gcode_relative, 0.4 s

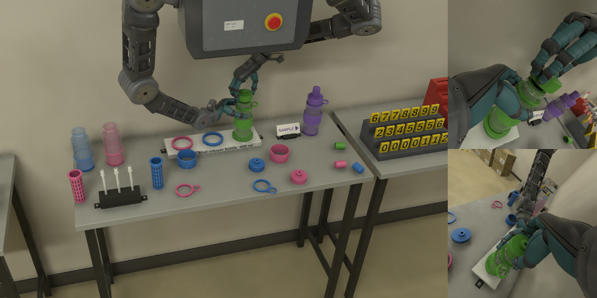R 326 -118 225, 1 2 -100, -22 97 1, 52, tips 16 13 124, 24 80 125, 6 80 125, -10 43 56. L 327 -117 146, -12 -94 -31, -99 12 0, 61, tips 15 -9 125, 24 -85 126, 7 -85 125, -10 -40 63. Base. Camera -1210 346 1213, 76 -19 -62, -23 -97 1

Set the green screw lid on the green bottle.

T1 G91 G1 X1.2 Y-1.8 Z-7.6 A0.0 B-1.2 C0.1 S37.0
T2 G91 G1 X0.0 Y0.0 Z0.0 A0.0 B0.0 C0.0 S45.4
T2 M100 (thumb) 0.3 -1.2 -0.9
T2 M100 (index) -0.9 2.5 -1.1
T2 M100 (middle) -0.7 2.1 -0.2
T2 M100 (ring) 0.0 -0.1 -3.3
